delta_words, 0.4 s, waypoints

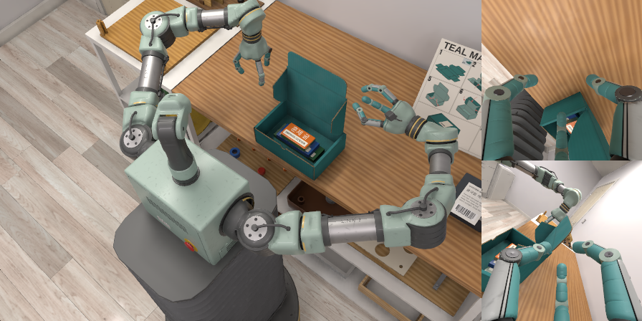R 219 1074 904, -73 1 68, 67 -18 72, 40, tips 0 -28 146, 24 14 147, -24 14 147. L -87 1198 1162, 0 100 -1, 68 1 73, 85, tips 0 51 147, 44 -25 147, -44 -25 147. Base. Camera 1346, -10 83 56, 99 12 0

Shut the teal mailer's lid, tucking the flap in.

R left 9 up 2 away 12 tipleft 1 open 1t500500500i500500500m500500500 L right 1 up 2 away 2 tipaway 0 open 1t500500500i500500500m500500500 B500500500
